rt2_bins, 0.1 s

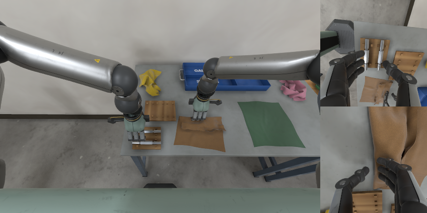R 525 -197 35, -1 -1 -100, -100 -1 1, 20, tips 0 -20 145, 23 17 146, 0 18 147, -23 18 147. L 390 92 120, 7 0 -100, 100 1 7, 43, tips 0 31 145, 23 -30 147, 0 -30 147, -23 -30 147. Base. Head 0 54. Camera 128 0 668, 58 0 -81, 0 -100 0

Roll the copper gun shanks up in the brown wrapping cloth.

0 128 128 128 128 128 128 213 128 128 128 128 129 129 128 128 128 128 128 128 128 128 128 128 128 128 168 128 128 128 128 128 128 128 128 128 128 128 128 128 128 128 128 128
